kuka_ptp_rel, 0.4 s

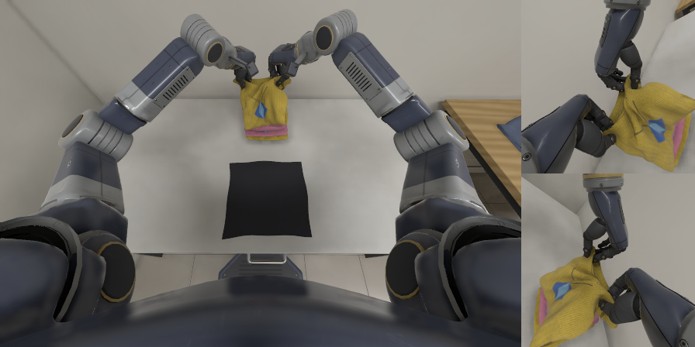R joints 25 81 -65 71 70 -61 -13, 662 -60 1060, 27 1 -96, 63 75 19, 3, tips 21 42 123, 15 62 126, 3 58 125, -12 53 122, -27 55 109. L joints 23 80 -67 77 53 -64 15, 658 47 1060, 27 1 -96, -82 53 -22, 2, tips 12 -31 123, 21 -48 125, 3 -48 126, -12 -47 122, -27 -49 110. Torso joints 569. Base. Head 0 60. Camera 101 0 1413, 50 0 -87, 0 -100 0

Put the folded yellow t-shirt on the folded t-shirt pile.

R: PTP_REL {A1 -1.88, A2 -2.47, A3 -0.39, A4 -4.98, A5 -1.42, A6 4.81, A7 -4.27}
R: GRIP(0.0)
L: PTP_REL {A1 -1.44, A2 -2.43, A3 -1.26, A4 -4.62, A5 -2.33, A6 6.13, A7 -2.64}
L: GRIP(0.0)
